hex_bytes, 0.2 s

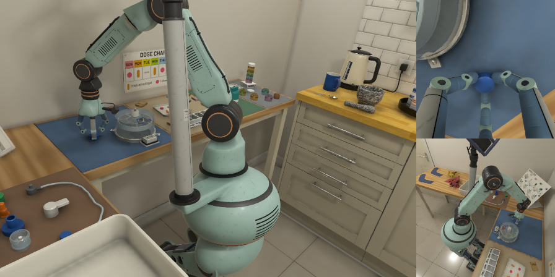R -373 564 1019, 0 100 0, -64 0 -77, 27, tips 0 -23 145, 18 10 145, -19 11 146. Base. Camera 582, 4 47 88, 100 -10 0

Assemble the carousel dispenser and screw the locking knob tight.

81D7B06D7800801701E8B800800800800800800800800800800800800
